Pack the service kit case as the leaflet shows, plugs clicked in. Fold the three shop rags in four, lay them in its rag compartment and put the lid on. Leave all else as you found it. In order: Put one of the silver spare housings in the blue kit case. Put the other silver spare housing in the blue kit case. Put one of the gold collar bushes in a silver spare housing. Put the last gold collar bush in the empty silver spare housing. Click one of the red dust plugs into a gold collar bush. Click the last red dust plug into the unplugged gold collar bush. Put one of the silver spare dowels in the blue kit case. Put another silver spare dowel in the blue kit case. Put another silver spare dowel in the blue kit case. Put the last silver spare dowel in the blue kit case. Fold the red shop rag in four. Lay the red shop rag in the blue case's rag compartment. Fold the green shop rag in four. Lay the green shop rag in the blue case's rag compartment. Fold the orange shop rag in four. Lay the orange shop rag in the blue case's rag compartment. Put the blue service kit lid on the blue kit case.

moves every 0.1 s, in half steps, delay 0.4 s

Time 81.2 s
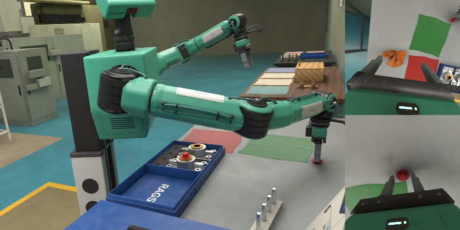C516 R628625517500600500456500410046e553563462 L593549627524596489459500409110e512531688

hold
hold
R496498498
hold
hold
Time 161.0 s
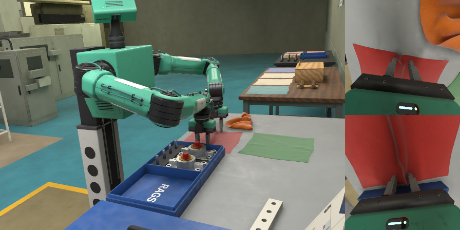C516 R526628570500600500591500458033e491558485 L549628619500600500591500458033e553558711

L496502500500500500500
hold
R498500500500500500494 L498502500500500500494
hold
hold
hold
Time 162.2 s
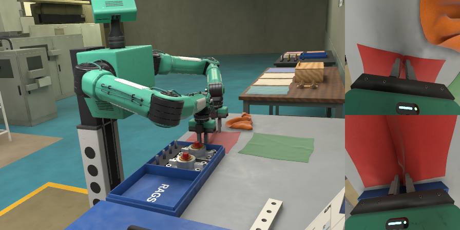C516 R526628570500600500591500458017e491558485 L549628619500600500591500458016e553558711

hold
hold
R498500500500500500497 L498502500500500502497
L498502500500500502497
R498500500500500500504
hold
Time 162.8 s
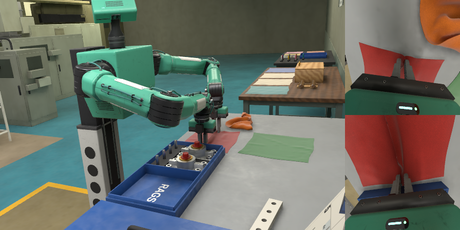C516 R526628570500600500591500458010e491558485 L549628619501600500591499458011e553558711

R498500498500500500495 L498502500502500500495
hold
hold
hold
hold
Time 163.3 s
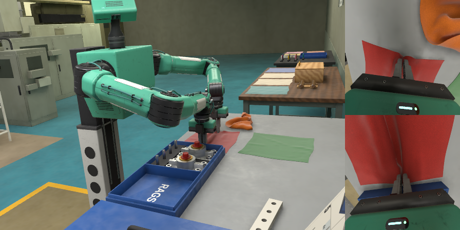C516 R526628570500600500591500458005e491558485 L549628619500600500591500458002e553558711

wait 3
R498490500 L498492502
R498478502 L498480504
R498474502 L496474502
R496474502 L496474502
R496474502e504482502 L496474502
R498472502e504480502 L496474502
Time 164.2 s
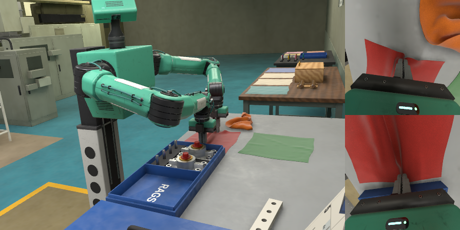C516 R526627570500600500591500458003e491558485 L549627620500600500591500458002e553557711

R498472504 L498472502
R496468504 L498468504
R496464504 L496464504
R496460504 L496460504
R496458504 L496456504
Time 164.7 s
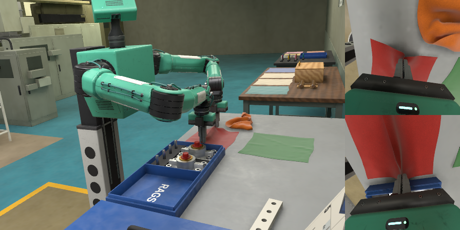C516 R526620571500600500591500458003e492553485 L549620621500600500591500458002e553554713

R496458504 L496458504
R494458504 L496458502
R496458504 L494458504
R496458504 L494458504
R496458504 L496458504e500478506
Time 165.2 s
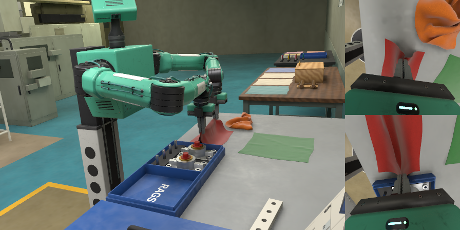C516 R526610572500600500591500458003e493548485 L549610622500600500591500458002e553550715

R496458504 L496460504
R494458504e502474500 L496458502
R494460504e502472502 L496458504e500490498
R496462504 L496460504e500486502
R496476502 L496476502
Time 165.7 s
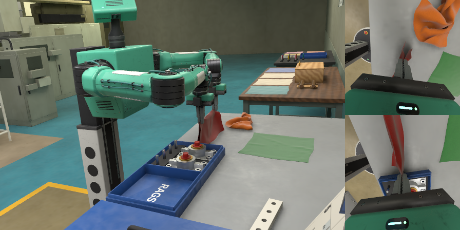C516 R525599573500600500591500458003e494543486 L548599623500600500591500458002e552545716

hold
R498496498
hold
hold
hold
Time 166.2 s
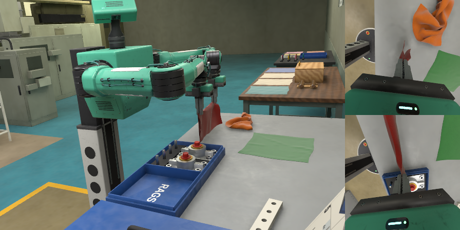C516 R525590575500600500591500458003e495537487 L548590624500600500591500458002e552541717

hold
hold
hold
hold
hold
